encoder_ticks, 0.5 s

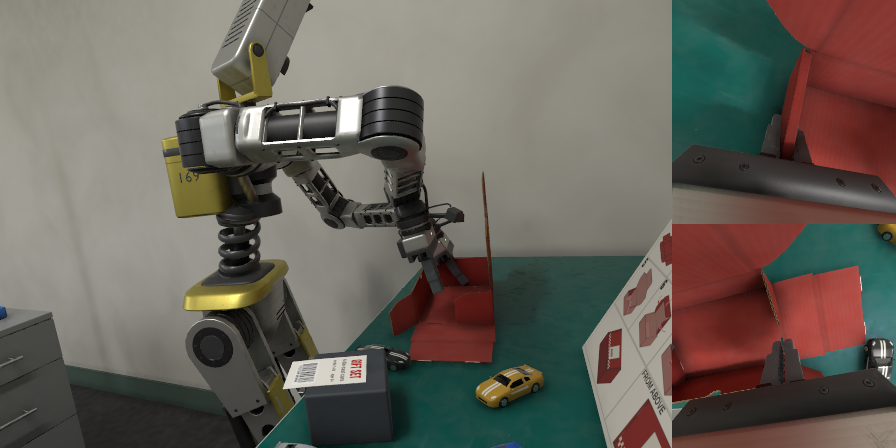R joints 88 15 -115 107 67 -71 109, 389 -24 88, 23 -4 -97, -16 -99 0, 4. L joints 15 40 -38 108 24 -66 34, 462 213 24, 52 -8 -85, -15 -99 0, 10. Torso joints 451. Base. Camera 365 -880 379, -19 97 -16, 98 17 -13
3054,2213,743,3265,2806,1246,3291,4,2217,2506,1621,3272,2319,1294,2437,10,451,0,0,2048

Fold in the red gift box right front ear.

3015,2173,712,3424,2725,1182,3499,0,2192,2505,1619,3266,2291,1331,2450,9,450,0,0,2048
